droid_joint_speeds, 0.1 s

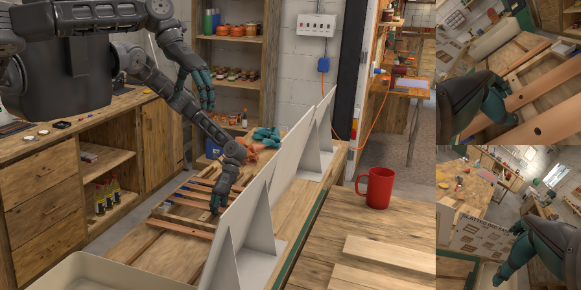R joints 121 17 -100 84 -95 77 -112, 592 9 590, 0 0 -100, 100 0 0, 96, tips 15 -12 123, 21 106 124, 4 106 125, -13 107 122. L joints -7 53 -15 91 88 -60 -78, 382 364 63, -3 1 -100, -30 95 2, 46, tips 15 -16 125, 24 -77 125, 6 -77 125, -10 -39 62. Torso joints 603. Base. Camera 1317 -745 866, -61 71 -35, 76 65 2

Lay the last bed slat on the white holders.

[0.00, 0.00, 0.00, 0.00, 0.00, 0.00, 0.00, 0.00, 0.000, 0.000, 0.000, 0.000, 0.000, 0.000, 0.000, 0.000, 0.000, 0.000, 0.000, 0.000, -0.02, 0.03, 0.02, 0.04, 0.01, -0.01, 0.03, 0.53, 0.000, 0.000, 0.000, 0.000, 0.000, 0.000, 0.000, 0.000, 0.000, 0.000, 0.000, 0.000, 0.000, 0.000, 0.000, 0.00]
